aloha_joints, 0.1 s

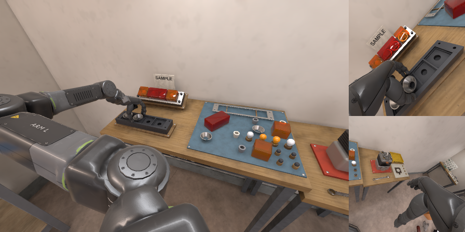R joints 122 26 -71 102 -95 107 -106, 431 -57 338, 0 0 -100, 100 0 0, 96, tips 15 -12 123, 21 106 124, 4 106 125, -13 107 122, -28 104 102. L joints 79 144 -95 98 115 -38 -24, 68 711 54, 0 2 -100, -84 -54 -1, 58, tips 15 -10 124, 24 -83 125, 6 -83 126, -10 -40 66, -21 -40 59. Torso joints 247. Base. Head 69 36. Camera 62 84 485, 25 76 -60, 93 -36 -7
[1.374, 2.509, -1.652, 1.712, 2.008, -0.670, -0.413, 0.60, 0.015, -0.010, 0.124, 0.024, -0.083, 0.125, 0.006, -0.083, 0.126, -0.010, -0.040, 0.066, -0.021, -0.040, 0.059, 2.132, 0.448, -1.234, 1.778, -1.665, 1.860, -1.850, 1.00, 0.015, -0.012, 0.123, 0.021, 0.106, 0.124, 0.004, 0.106, 0.125, -0.013, 0.107, 0.122, -0.028, 0.104, 0.102, 0.247, 0.000, 0.000, 0.000, 1.201, 0.621]

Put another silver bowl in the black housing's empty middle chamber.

[1.357, 2.512, -1.629, 1.723, 2.009, -0.677, -0.396, 0.61, 0.015, -0.010, 0.124, 0.024, -0.082, 0.125, 0.006, -0.084, 0.126, -0.010, -0.040, 0.066, -0.021, -0.040, 0.058, 2.132, 0.449, -1.234, 1.778, -1.665, 1.860, -1.851, 1.00, 0.015, -0.012, 0.123, 0.021, 0.106, 0.124, 0.004, 0.106, 0.125, -0.013, 0.107, 0.122, -0.028, 0.104, 0.102, 0.247, 0.000, 0.000, 0.000, 1.200, 0.621]
